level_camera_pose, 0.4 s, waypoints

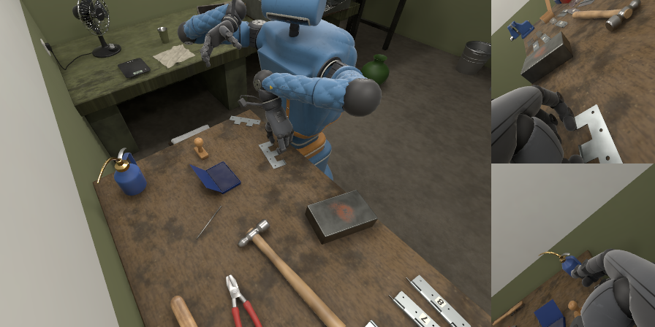R -97 412 861, 27 27 -93, -96 18 -22, 96, tips 17 -13 122, 29 106 123, 6 107 125, -18 107 121. L 83 643 625, 0 100 0, -51 0 86, 17, tips 18 -23 108, 26 -70 109, 6 -44 75, -13 -40 67. Camera 675, -3 76 65, 100 4 0
R476603465527527407404518478096t500500500i500500500m500500500r500500500 L521661406500600500449500586017t500500500i500500500m500500500r500500500

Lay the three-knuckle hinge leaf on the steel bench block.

L521670406500600500448500585017
